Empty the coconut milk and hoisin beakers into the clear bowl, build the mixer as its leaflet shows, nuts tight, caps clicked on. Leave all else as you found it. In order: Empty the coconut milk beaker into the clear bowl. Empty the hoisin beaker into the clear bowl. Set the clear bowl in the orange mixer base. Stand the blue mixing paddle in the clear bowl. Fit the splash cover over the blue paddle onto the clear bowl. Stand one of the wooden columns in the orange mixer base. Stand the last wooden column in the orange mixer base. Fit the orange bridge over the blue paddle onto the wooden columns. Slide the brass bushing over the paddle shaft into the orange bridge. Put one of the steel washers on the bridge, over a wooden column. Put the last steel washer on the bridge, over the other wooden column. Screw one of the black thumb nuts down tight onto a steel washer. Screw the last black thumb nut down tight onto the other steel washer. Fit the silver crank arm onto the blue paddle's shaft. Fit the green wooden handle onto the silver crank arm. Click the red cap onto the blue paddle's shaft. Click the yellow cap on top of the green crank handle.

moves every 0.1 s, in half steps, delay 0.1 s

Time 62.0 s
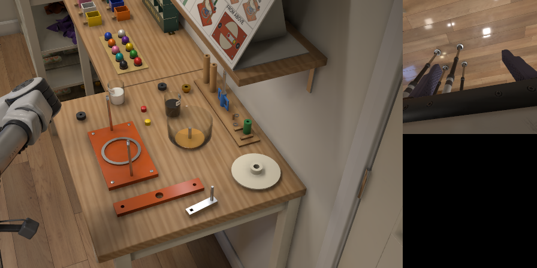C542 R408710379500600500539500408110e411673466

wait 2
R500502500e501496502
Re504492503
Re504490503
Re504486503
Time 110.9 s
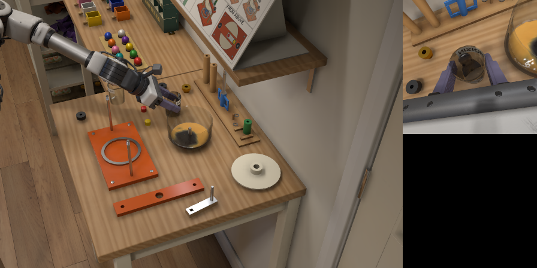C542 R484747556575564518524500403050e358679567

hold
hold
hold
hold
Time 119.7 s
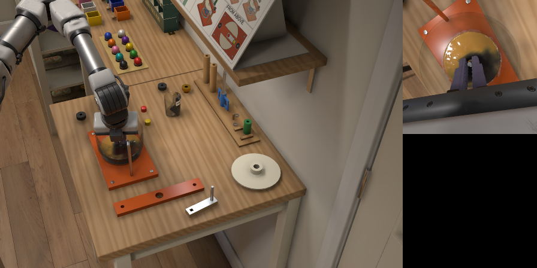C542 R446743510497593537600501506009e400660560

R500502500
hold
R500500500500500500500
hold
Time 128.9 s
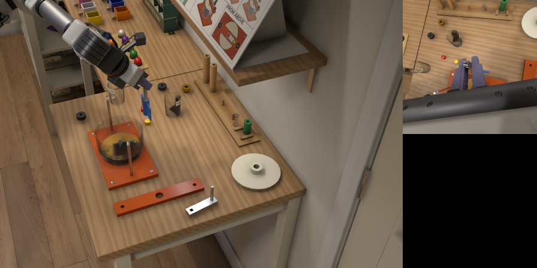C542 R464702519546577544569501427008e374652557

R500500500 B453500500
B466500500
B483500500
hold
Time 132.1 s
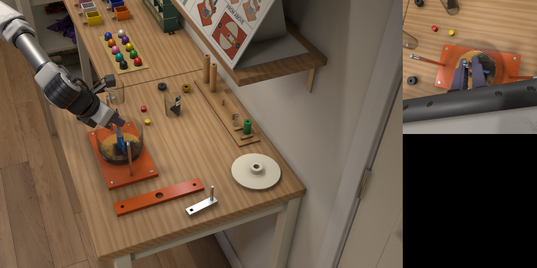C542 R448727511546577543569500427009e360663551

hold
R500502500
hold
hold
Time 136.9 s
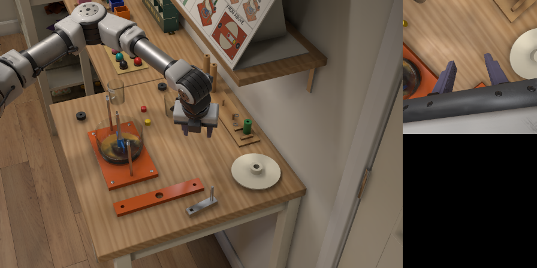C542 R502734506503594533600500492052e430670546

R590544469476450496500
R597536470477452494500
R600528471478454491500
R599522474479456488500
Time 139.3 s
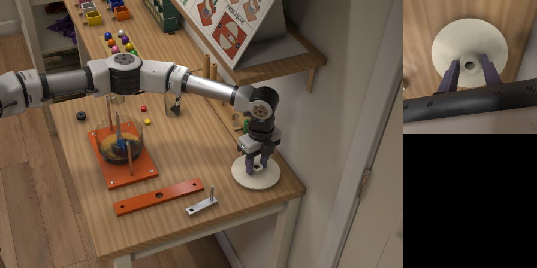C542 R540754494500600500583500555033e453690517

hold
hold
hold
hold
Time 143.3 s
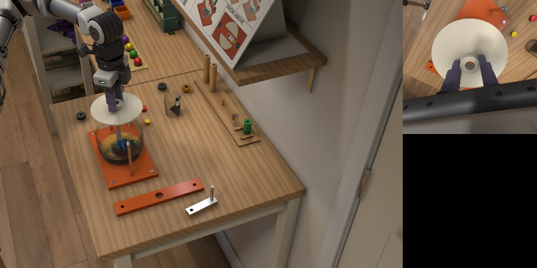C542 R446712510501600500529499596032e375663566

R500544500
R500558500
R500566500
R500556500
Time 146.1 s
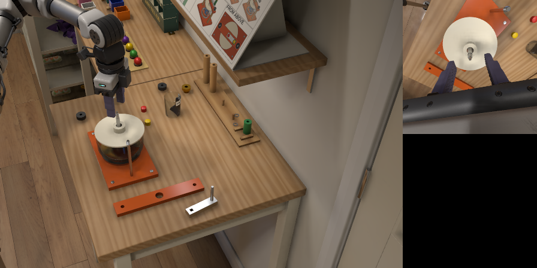C542 R446713510500600501528499596052e376663566

R485498552499462507500
R477508576501446511500
R472512594500434513500e445500496
R472516603498426514500
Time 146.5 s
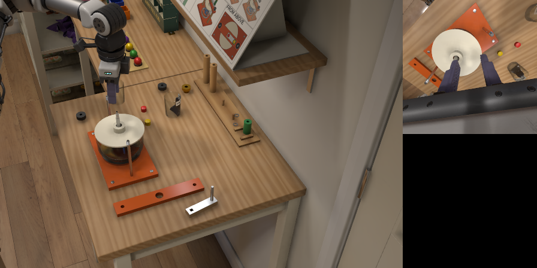C542 R442712523494600500498500600038e368661565

R477518603496424515500
R483518602494424514500
R490520598493426512500
R498524597492426511500
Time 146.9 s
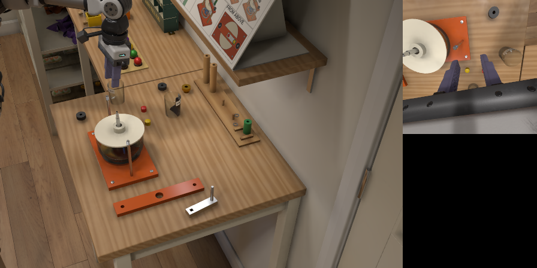C542 R438716544485598490445501583038e359661564

R509528591490428512500
R518530587488430508500
R528532584489432505500
R535532581488432503500
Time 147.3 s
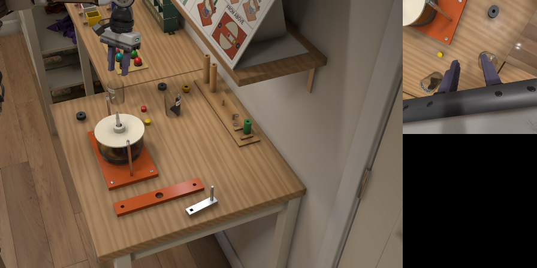C542 R441722563487596474410500544038e358664565

R545528574487432502500
R556524568487434502500
R566518561488436499500
R576514554488436497500
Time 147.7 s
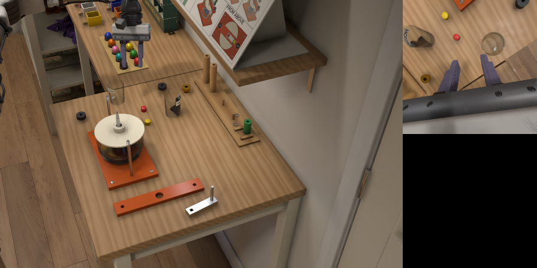C542 R451728579501592462400499496038e365670567

R586506549488438495500
R598502541490440494500
R606496535490440494500
R611492530489440492500
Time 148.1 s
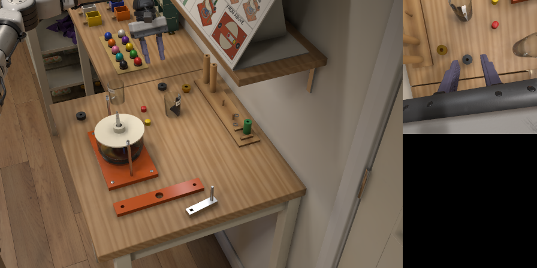C542 R469729589521589459412499453038e377674568

R612492530493442490500
R612492528493444490500
R602490526495450489500
R585490523496458491500
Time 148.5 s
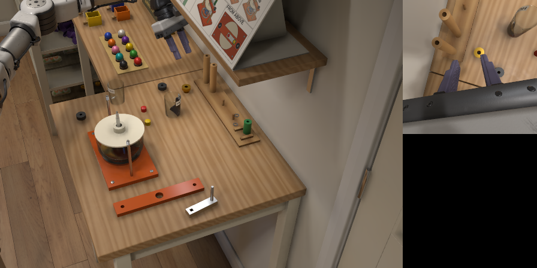C542 R492728595542584466439499421038e389677566

R559494516498470492500
R539496508500482496500
R520498504501492497500
hold
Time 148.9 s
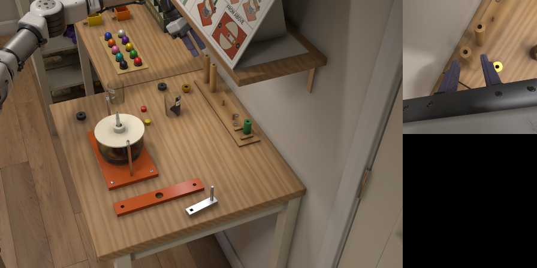C542 R502727598551582474455499411038e396677565

hold
hold
hold
R507508496
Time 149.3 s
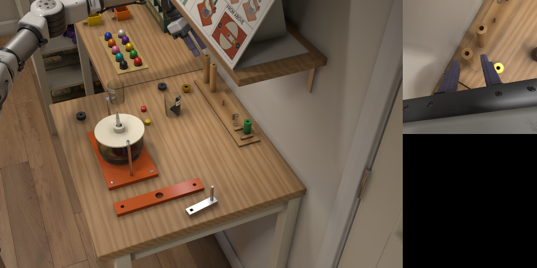C542 R503727598551582474455500411038e396677564

R513518496
R520530495
R523536493500498500500
R521530492
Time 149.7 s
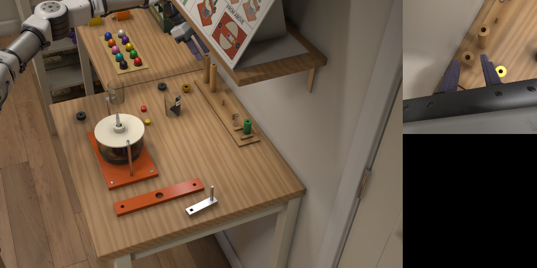C542 R506731597551582474455500411038e399679564

R514520493500500500462
R506510499
R503506501
hold
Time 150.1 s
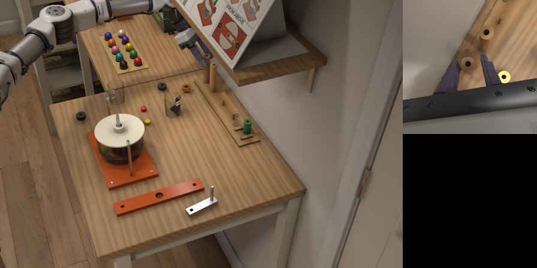C542 R508735596551582474455500410038e402681563

hold
hold
hold
hold
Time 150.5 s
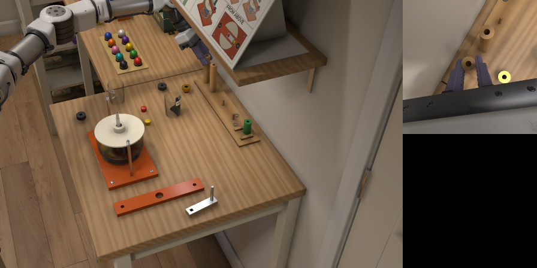C542 R508735596551582474455500410021e402682563

hold
R499488498
R499474498
R499456498
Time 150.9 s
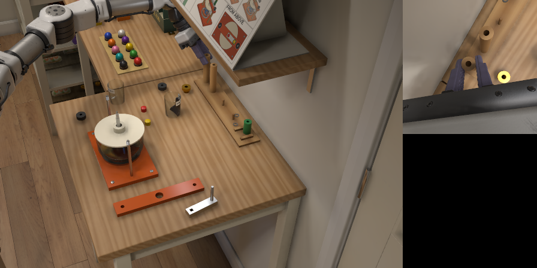C542 R508734596551582474455500411021e402681563

R497450499
R482458495500504500500
R463476492500508500500
R435486485500512500500
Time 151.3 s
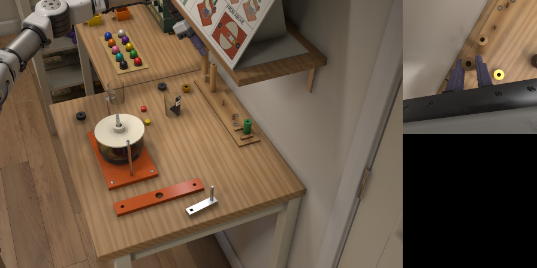C542 R506725595551582474454500411021e400676563

R416488474500518500500
R406482462498520501500e400494513
R407476450498520501500e399492507
R413470440498518501500e402484501
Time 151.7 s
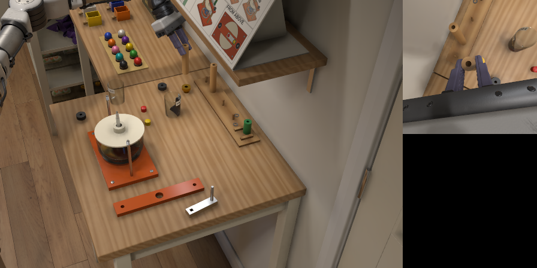C542 R488722589548582468444500417021e382674567

R421462434498516501500e411482497
R431456427498514501500e422474491
R437454422498514501500e429472488
R440456418498514501500e432472484
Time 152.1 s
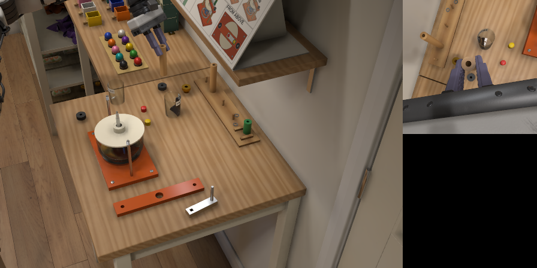C542 R472713575544582463436501424021e363670567

R442456417498514501500e436476482
R441460415498514501500e438482482
R438462414498514501500
R436466415498516501500
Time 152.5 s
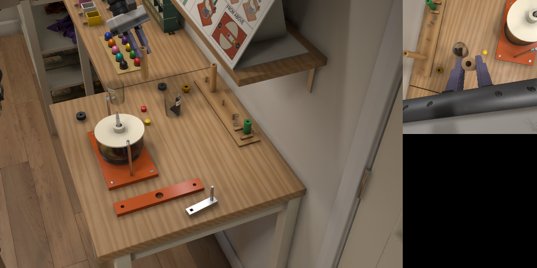C542 R459705558540582459429501430021e349665563

R436470415500516500500
R436474415498516501500
R436478420498516501500
R447484432498516501500
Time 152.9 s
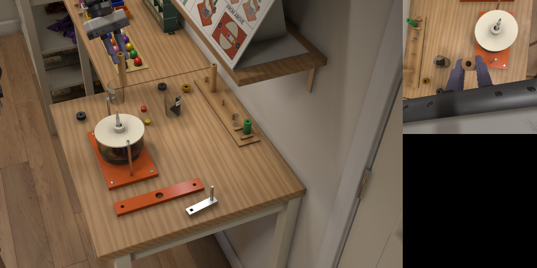C542 R446699541536582455422500438021e337661558

R458488447498514501500
R474496466
R485502483499504498500
R494502492
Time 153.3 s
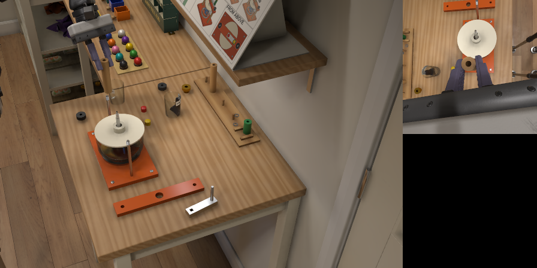C542 R438697531532582452417500444021e330661555

hold
hold
hold
R499504503
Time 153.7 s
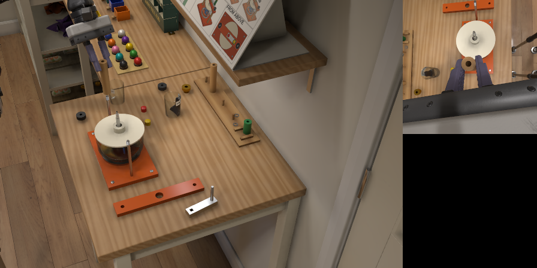C542 R437697531532582452417501445021e329662554

R498508505
R497510508499500503500e502512504
R499510507
R500508504
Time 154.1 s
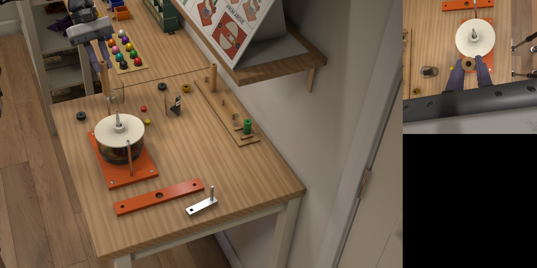C542 R437699532531582452417499445021e329663555

R500508500
R500508500
R500512500
R500516500
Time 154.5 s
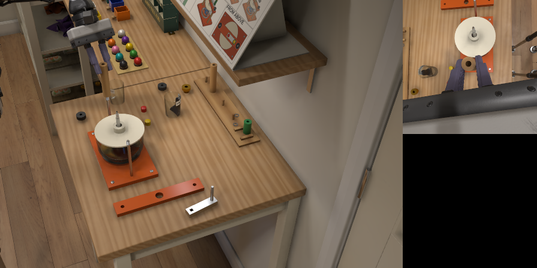C542 R437700532531582452417499445021e329664555

R500522500
R500522500
R498518501
R498510501
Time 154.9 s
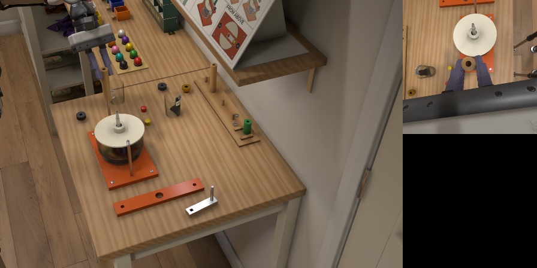C542 R437705532531582452417499445021e329666555

hold
hold
hold
R500512500
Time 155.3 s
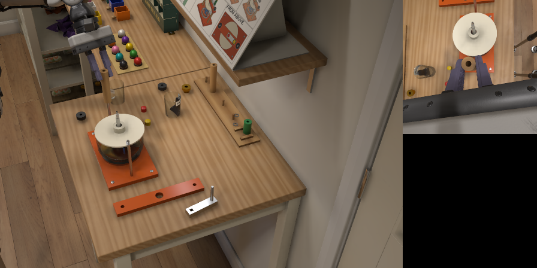C542 R437706532532582452417499445021e329666555

R501530502
R501552502
R501568502
R499578503
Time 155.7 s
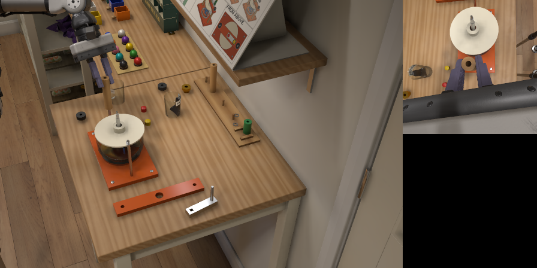C542 R437713532531582451417499445021e329669556

R499578503
R499570503
R500560504e499530503
R500542504
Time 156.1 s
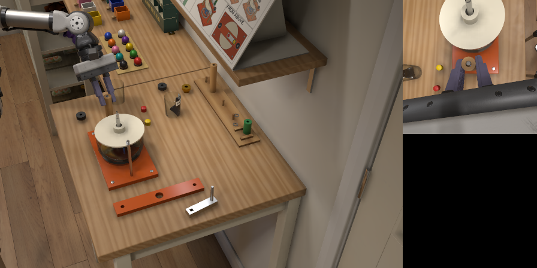C542 R437729532531581451416499445021e328675556

R500526504
R500512504
hold
hold
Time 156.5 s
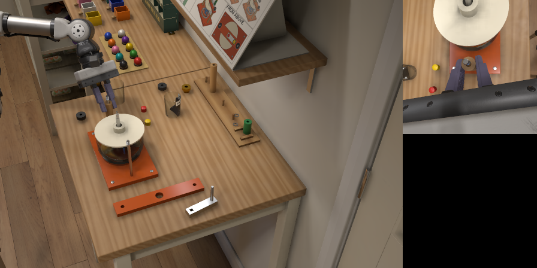C542 R437733532532581451416500445021e328679557

R500506504501498502517
hold
hold
hold
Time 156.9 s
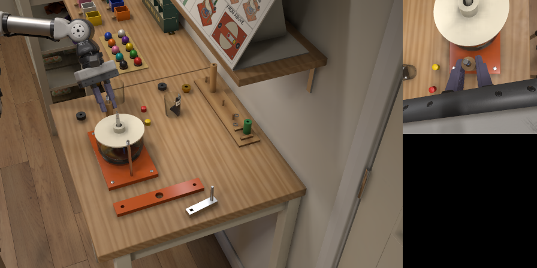C542 R437733532532582451417499445023e328679557

hold
hold
hold
hold
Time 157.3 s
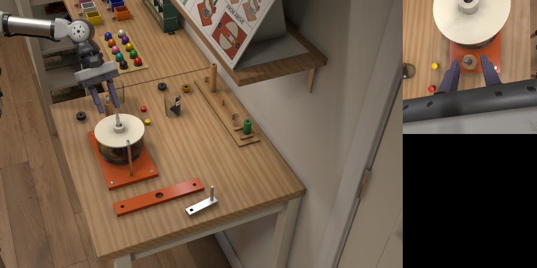C542 R437734532531582452417499444038e328679557

R500486500
R502472499
R502450499
R502432499
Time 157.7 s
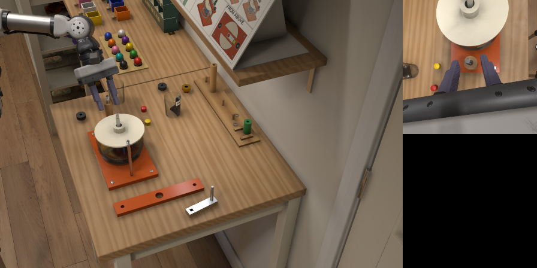C542 R437730532531582452417499444038e328677557

R499432498
R500444500499502498500
R510466511499500498500
R524484522500498500500
